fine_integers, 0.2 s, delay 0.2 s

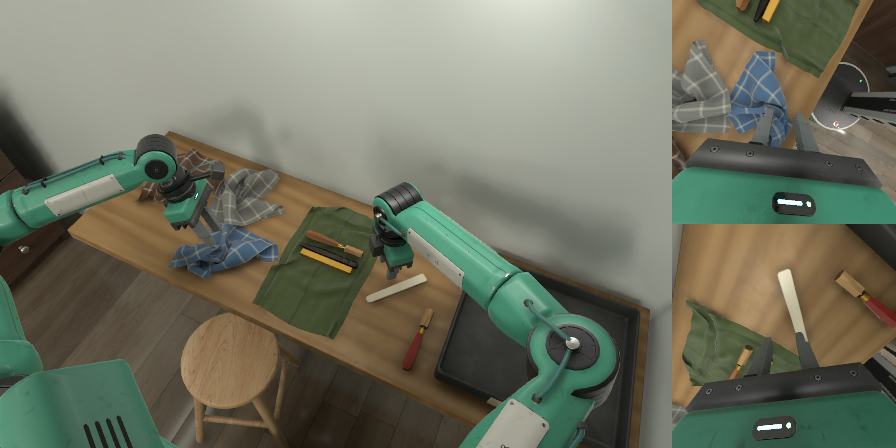R 651 -63 72, 1 0 -100, -74 -67 0, 34. L 528 299 122, 1 -35 -94, -94 -33 11, 31. Base. Camera 133 -191 927, 53 26 -80, 44 -90 0
65079,-6254,7200,-28692,12761,-123,3414,52833,29919,12150,23289,-16244,3028,3118,0,0,0

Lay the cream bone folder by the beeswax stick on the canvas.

64347,-9015,6283,-29615,10668,-179,3414,52818,29913,12160,23292,-16246,3026,3118,-1,-5,-1
